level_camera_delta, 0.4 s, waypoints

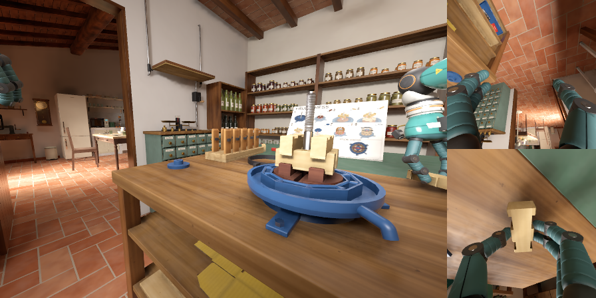R 496 118 371, 1 96 -27, 100 -2 -2, 31, tips 0 -23 145, 12 25 146, -12 25 146. L -401 -50 249, -16 93 33, -91 -1 -41, 106, tips 0 62 146, 12 -61 146, -12 -60 146. Base. Head -14 8. Camera 150, 0 14 99, 100 0 0

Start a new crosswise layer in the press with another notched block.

R398444441497538487485t500513495i500489497m500489497 L500500500500500500501t500499500i500500500m500500500 B500500500
